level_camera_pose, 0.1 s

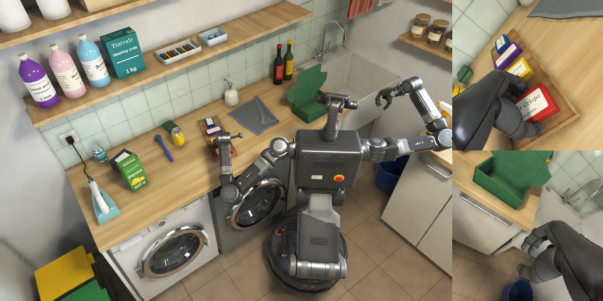R 777 1196 1445, 0 100 1, -48 -1 88, 25, tips 15 27 125, 24 67 125, 6 67 125, -10 40 66, -22 39 60. L -116 1377 1342, 0 100 0, 26 0 -97, 52, tips 16 -11 124, 21 -78 125, 4 -78 125, -12 -77 121, -27 -76 109. Base. Camera 1401, -5 72 70, 100 8 0
R694799611500600501452499588025t500500500i500500500m500500500r500500500l500500500 L471844586500600500526500403052t500500500i500500500m500500500r500500500l500500500 B500500500

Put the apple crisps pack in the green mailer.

L472838586500600500526500403037t500486498i500508499m500504499r500502500l500501500
